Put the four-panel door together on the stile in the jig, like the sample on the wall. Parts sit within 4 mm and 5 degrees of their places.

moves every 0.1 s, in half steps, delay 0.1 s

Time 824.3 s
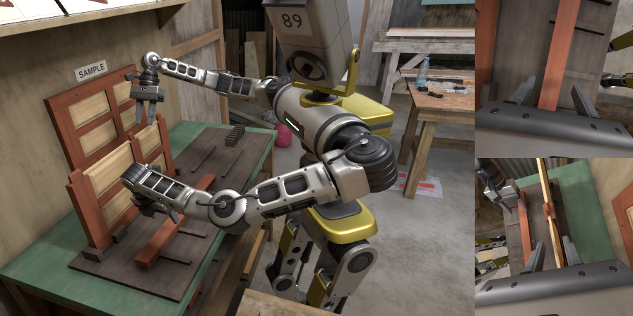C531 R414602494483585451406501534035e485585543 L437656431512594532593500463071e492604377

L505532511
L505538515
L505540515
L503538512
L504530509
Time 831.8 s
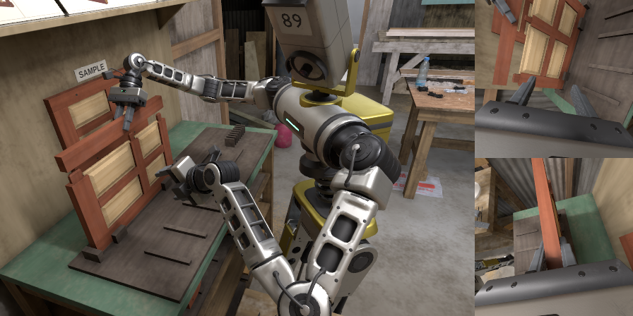C531 R404593466479577439406501534024e472586529 L449610412430547553549587488069e522618330

hold
hold
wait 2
R500502500
R501506502
R501512502500502500500
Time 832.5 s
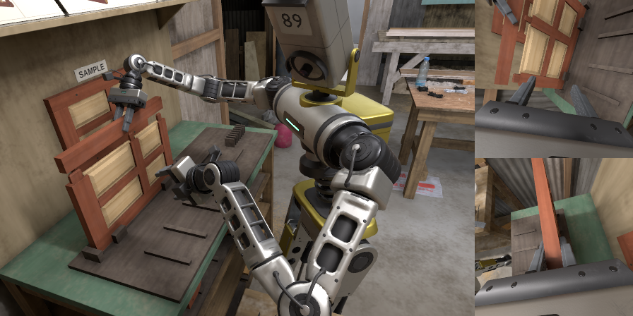C531 R404595466479577439406500533024e472586529 L449610412430547553549587488069e522618330

R500516500
R500520500
R500518500
R500516500
R500518500
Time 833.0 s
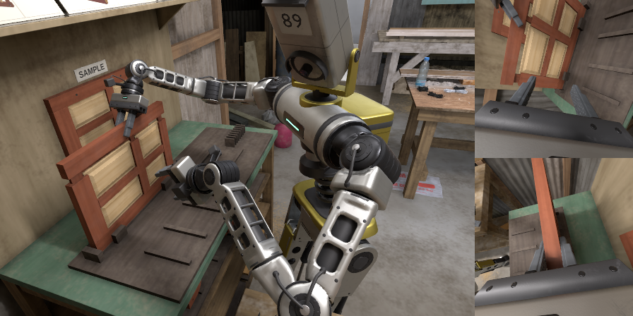C531 R404600466478577440406500534024e473588530 L449610412430547553549587488069e522618330

R500520500
R501520502
R503516501
R502508499
R500502500
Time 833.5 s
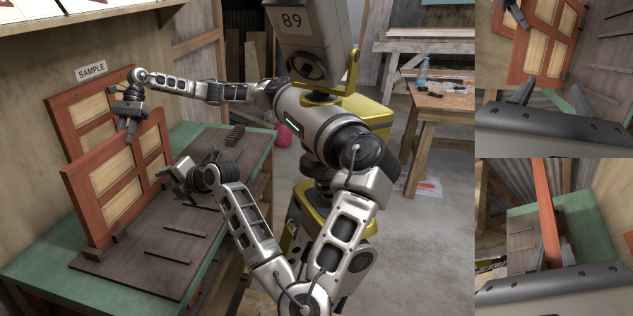C531 R404604466478577440406500534024e475590531 L449610412430547553549587488069e522618330

R500502500499500498500
hold
hold
R500502500500500500520
R500500500
